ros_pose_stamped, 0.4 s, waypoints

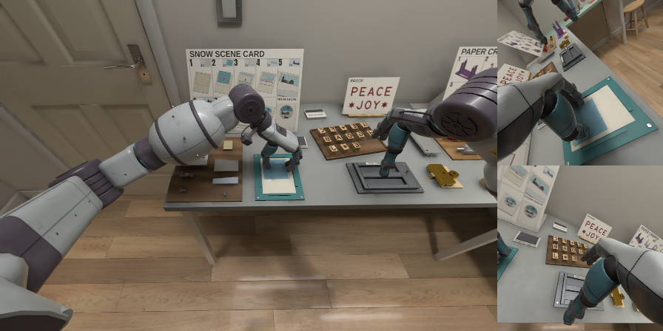R 680 -217 156, 0 0 -100, 100 0 0, 119, tips 21 -14 152, 30 130 154, 6 130 155. L 660 50 29, -1 3 -100, -30 95 3, 48, tips 21 -24 153, 34 -92 155, 9 -92 155. Base. Head 17 51. Camera 213 22 556, 61 18 -77, 29 -96 0
right_pose: {position: {x: 0.6799, y: -0.2166, z: 0.1562}, orientation: {x: 0.707, y: 0.707, z: 0.000, w: 0.000}}
right_gripper: {position: 0.1190}
right_thumb: {thumb_x: 0.0213, thumb_y: -0.0135, thumb_z: 0.1519}
right_index: {index_x: 0.0299, index_y: 0.1296, index_z: 0.1536}
right_middle: {middle_x: 0.0057, middle_y: 0.1302, middle_z: 0.1545}
left_pose: {position: {x: 0.6596, y: 0.0500, z: 0.0289}, orientation: {x: 0.154, y: -0.988, z: -0.017, w: 0.005}}
left_gripper: {position: 0.0476}
left_thumb: {thumb_x: 0.0212, thumb_y: -0.0241, thumb_z: 0.1535}
left_index: {index_x: 0.0336, index_y: -0.0919, index_z: 0.1547}
left_middle: {middle_x: 0.0092, middle_y: -0.0923, middle_z: 0.1546}
base: {forward: 0.0000, left: 0.0000, turn_left: 0.000}
head: {pan: 0.291, tilt: 0.882}

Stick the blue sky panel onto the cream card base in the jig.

right_pose: {position: {x: 0.6796, y: -0.2167, z: 0.1557}, orientation: {x: 0.707, y: 0.707, z: 0.000, w: 0.000}}
left_pose: {position: {x: 0.6607, y: 0.0461, z: 0.0289}, orientation: {x: 0.154, y: -0.988, z: -0.011, w: 0.004}}
left_gripper: {position: 0.0472}
left_thumb: {thumb_x: 0.0211, thumb_y: -0.0245, thumb_z: 0.1535}
left_index: {index_x: 0.0336, index_y: -0.0923, index_z: 0.1548}
left_middle: {middle_x: 0.0093, middle_y: -0.0926, middle_z: 0.1546}
base: {forward: -0.0001, left: -0.0001, turn_left: 0.000}
